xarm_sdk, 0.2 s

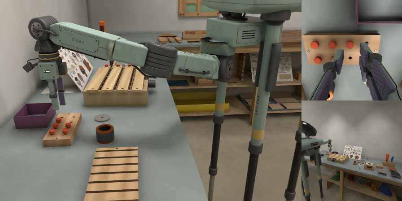R 831 1 100, -1 0 -100, -27 -96 0, 29. Base. Camera 794 921 455, -28 -88 -38, -95 31 -1
arm.set_servo_cartesian([831.4, 0.9, 100.2, 179.7, 0.5, -15.5])
arm.set_gripper_position(203)
base.move(0.0, 0.0, 0.0)

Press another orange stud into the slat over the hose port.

arm.set_servo_cartesian([834.5, 4.0, 87.2, 180.1, 0.2, -15.6])
base.move(0.0, -0.2, 0.0)
